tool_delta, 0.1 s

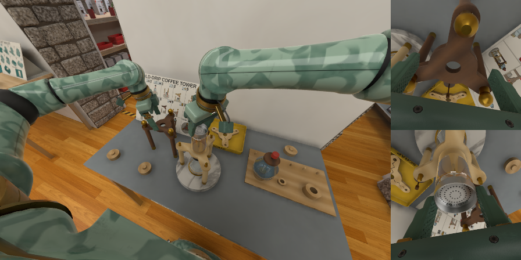R 14 302 300, -15 96 22, -81 0 -59, 56. L -173 386 436, 20 98 2, -12 1 99, 98. Base. Head 22 46. Camera 1350, 0 72 69, 100 0 0

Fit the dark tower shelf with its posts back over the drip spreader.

R500499503500500500488 L498499506500500499500 B500500500
